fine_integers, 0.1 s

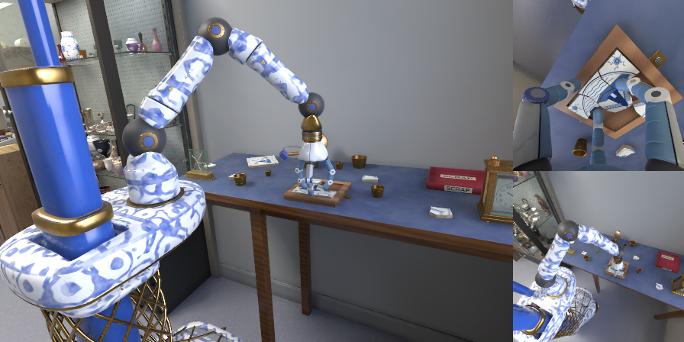R 376 -350 38, 0 -1 -100, 98 18 0, 59, tips 0 -38 146, 32 19 146, -33 18 147. Base. Camera -475 -696 399, 80 52 -31, 52 -85 -8
37648,-35041,3844,20122,24101,-88,5913,0,-3778,14640,3247,1862,14642,-3267,1839,14686,0,0,0

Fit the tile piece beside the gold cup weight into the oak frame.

37654,-35045,4320,20122,24101,-88,5930,0,-3796,14636,3277,1895,14635,-3296,1848,14679,-14,-15,0
